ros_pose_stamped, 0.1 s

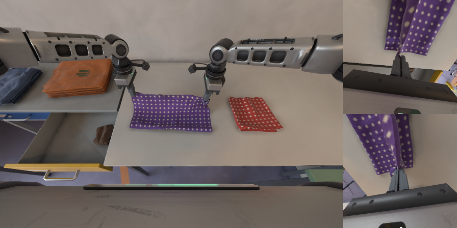R 465 -160 906, -8 0 -100, 100 -6 -8, 2. L 492 182 907, -7 0 -100, -100 7 7, 2. Base. Head 0 57. Camera 110 0 1323, 54 0 -84, 0 -100 0
right_pose: {position: {x: 0.4651, y: -0.1601, z: 0.9062}, orientation: {x: -0.729, y: -0.684, z: 0.027, w: 0.027}}
right_gripper: {position: 0.0018}
left_pose: {position: {x: 0.4919, y: 0.1818, z: 0.9067}, orientation: {x: 0.683, y: -0.730, z: -0.024, w: 0.028}}
left_gripper: {position: 0.0017}
base: {forward: 0.0000, left: 0.0000, turn_left: 0.000}
head: {pan: 0.001, tilt: 1.001}

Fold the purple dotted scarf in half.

right_pose: {position: {x: 0.4774, y: -0.1617, z: 0.8869}, orientation: {x: -0.731, y: -0.680, z: 0.033, w: 0.033}}
right_gripper: {position: 0.0007}
left_pose: {position: {x: 0.5037, y: 0.1819, z: 0.8869}, orientation: {x: 0.683, y: -0.729, z: -0.030, w: 0.035}}
left_gripper: {position: 0.0001}
